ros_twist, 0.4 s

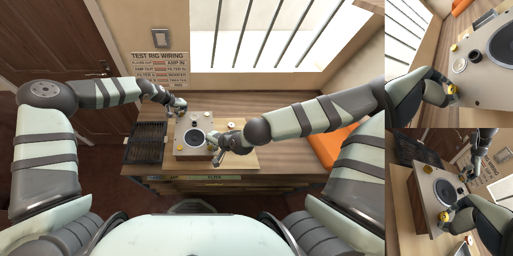R 382 -80 124, 0 1 -100, 85 53 0, 11, tips 13 23 104, 13 55 105, 5 37 54, -8 35 49. L 573 57 123, 0 0 -100, -59 81 1, 10, tips 12 -23 104, 13 -55 105, 5 -37 54, -9 -35 48. Base. Head 0 55. Camera 128 0 636, 57 0 -82, 0 -100 0

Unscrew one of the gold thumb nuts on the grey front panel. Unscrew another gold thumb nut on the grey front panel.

right_twist: {linear: {x: 0.001, y: -0.002, z: -0.002}, angular: {x: -0.01, y: 0.00, z: 1.63}}
right_gripper: {position: 0.000}
right_thumb: {thumb_x: -0.003, thumb_y: 0.013, thumb_z: -0.003}
right_index: {index_x: 0.001, index_y: -0.017, index_z: -0.005}
right_middle: {middle_x: 0.000, middle_y: 0.002, middle_z: -0.002}
right_ring: {ring_x: 0.000, ring_y: 0.002, ring_z: -0.002}
left_twist: {linear: {x: 0.000, y: 0.000, z: 0.000}, angular: {x: 0.03, y: 0.00, z: 1.62}}
left_gripper: {position: 0.000}
left_thumb: {thumb_x: 0.000, thumb_y: 0.000, thumb_z: 0.000}
left_index: {index_x: 0.000, index_y: 0.000, index_z: 0.000}
left_middle: {middle_x: 0.000, middle_y: 0.000, middle_z: 0.000}
left_ring: {ring_x: 0.000, ring_y: 0.000, ring_z: 0.000}
cmd_vel: {linear: {x: 0.000, y: 0.000}, angular: {z: 0.000}}
head: {pan: 0.00, tilt: 0.00}
